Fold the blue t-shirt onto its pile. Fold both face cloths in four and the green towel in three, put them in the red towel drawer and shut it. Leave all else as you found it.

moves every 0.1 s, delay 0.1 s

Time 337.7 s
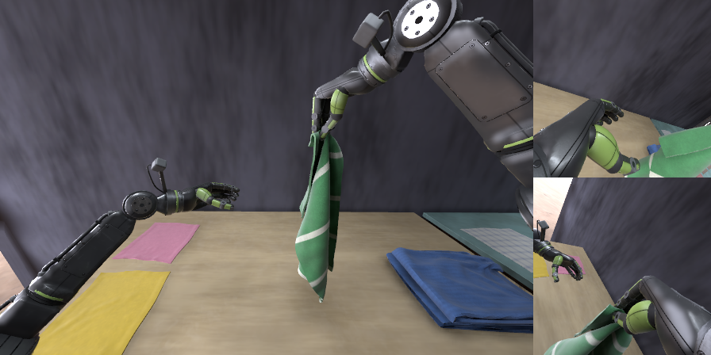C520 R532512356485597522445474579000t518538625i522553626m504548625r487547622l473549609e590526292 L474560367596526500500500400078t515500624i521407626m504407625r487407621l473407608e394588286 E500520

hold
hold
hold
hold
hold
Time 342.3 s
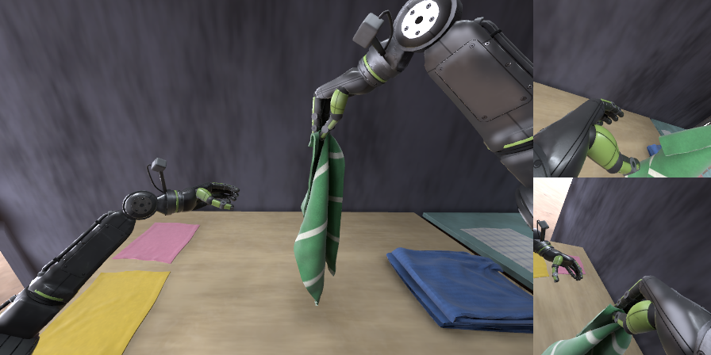C520 R532512356485597522445474579000t518538625i522553626m504548625r487547622l473549609e590526292 L474560367596526500500500400078t515500624i521407626m504407625r487407621l473407608e394588286 E500520

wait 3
R499499499500501500500 L500502495500498500500t500494500i500504500m500505500r500506500l500505502
R498499500500503500500 L500506490500495500500
R497499500501506500500e499496498 L500511485500493500500t500494500i500504500m500505500r500506500
R496499501502507501500 L500515481500492499500t500496500i500504500m500504500
R495499502501509501500 L500518477501489499500t500499500i500499500m500501500
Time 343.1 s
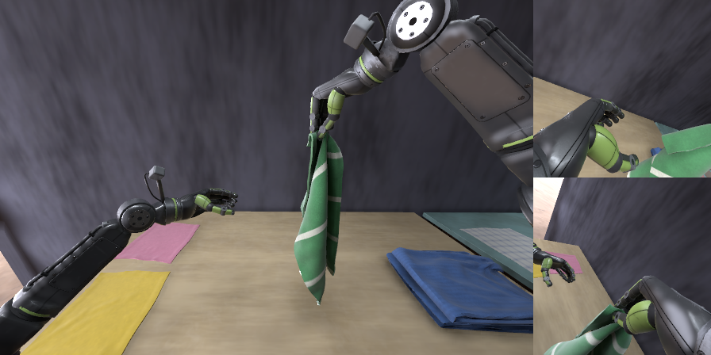C520 R531512358486596524452472583000t518538625i522553626m504548625r487547622l473549609e590525291 L474566361596526512512500401065t515493624i521412626m504413625r487413621l473412609e389590280 E500520

R494500503501511500500 L501521474501488500500t500493500i500503500m500502500
R493500503502511500500 L501523472500488500500t500499500m500501500
R494500503502511501500 L501523473500487499500t500495500m500502500
R494500503501511501500 L501523474500486499500t500502500m500501500l499498499
R494500503501511500500 L502523474500487499500m499500500
